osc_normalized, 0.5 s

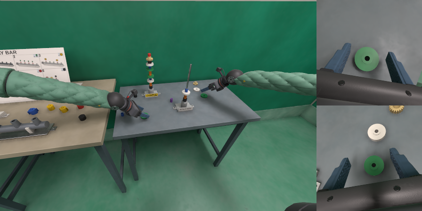R 831 -496 74, 63 33 -71, 46 -89 0, 76. L 698 -31 36, 25 -66 -71, -93 -36 0, 68. Camera 145 -18 546, 76 -14 -64, -18 -98 0

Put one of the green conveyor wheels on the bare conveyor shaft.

[0.000, 0.000, 0.000, 0.000, 0.000, 0.000, -0.38, -0.001, -0.002, -0.096, 0.000, 0.000, 0.000, -0.24]
